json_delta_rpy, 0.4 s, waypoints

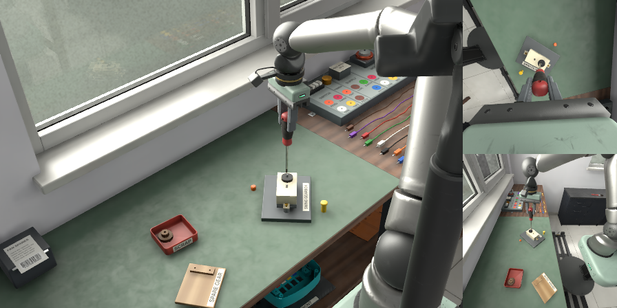R 497 -162 247, 1 2 -100, 98 -22 1, 28. Base. Camera -283 645 1026, 62 -49 -61, -66 -75 -6

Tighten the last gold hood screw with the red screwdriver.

{"arm": {"position": {"x": -25.0, "y": 26.3, "z": -0.9}, "rotation": {"roll": -0.3, "pitch": 0.4, "yaw": 49.4}, "grip": 0.17}, "base": {"forward": 0.0, "left": 0.6, "turn_left": 0.0}}
